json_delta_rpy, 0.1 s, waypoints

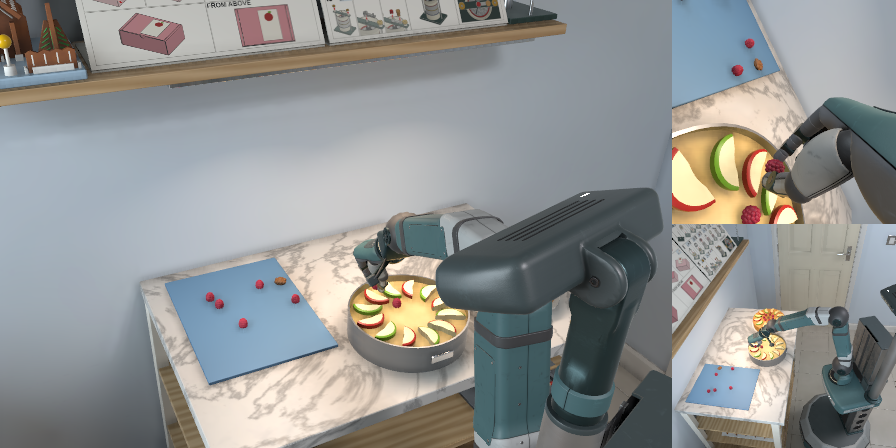R 526 -263 99, 1 -30 -95, 98 -16 6, 6, tips 15 30 124, 16 59 125, 7 43 72. Base. Camera -200 635 894, 59 -63 -50, -72 -69 1

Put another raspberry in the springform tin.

{"arm": {"position": {"x": -42.5, "y": -36.0, "z": 1.9}, "rotation": {"roll": 0.4, "pitch": -0.6, "yaw": -6.5}, "grip": 0.02, "thumb": {"thumb_x": 0.3, "thumb_y": 2.3, "thumb_z": -0.5}, "index": {"index_x": 0.4, "index_y": -2.9, "index_z": -0.8}, "middle": {"middle_x": -0.1, "middle_y": -0.1, "middle_z": 1.2}}, "base": {"forward": 0.1, "left": 0.0, "turn_left": 0.0}}
